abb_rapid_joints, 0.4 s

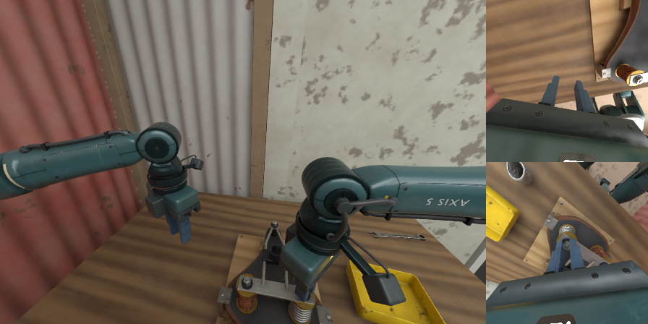R joints 106 29 -91 122 -75 88 -135, 323 -58 146, 1 0 -100, -75 66 0, 12. L joints 105 55 -87 120 106 -98 -140, 373 206 174, 0 -1 -100, -45 -89 1, 31. Torso joints 324. Base. Camera 120 17 467, 90 17 -40, 18 -98 0
T_ROB_R: MoveAbsJ [106.3,28.5,-90.9,122.4,-74.6,88.1,-135.1], vmax, fine, tool0;
T_ROB_R: g_MoveTo 12.2;
T_ROB_L: MoveAbsJ [105.4,54.9,-87.2,120.1,105.5,-98.3,-140.0], vmax, fine, tool0;
T_ROB_L: g_MoveTo 30.7;
Set_torso [323.8];
Set_base [0.0,0.0,0.0];

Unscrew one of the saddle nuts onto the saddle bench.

T_ROB_R: MoveAbsJ [107.8,28.4,-92.5,122.4,-74.0,86.8,-109.6], vmax, fine, tool0;
T_ROB_R: g_MoveTo 25.2;
Set_base [-0.2,0.1,0.0];
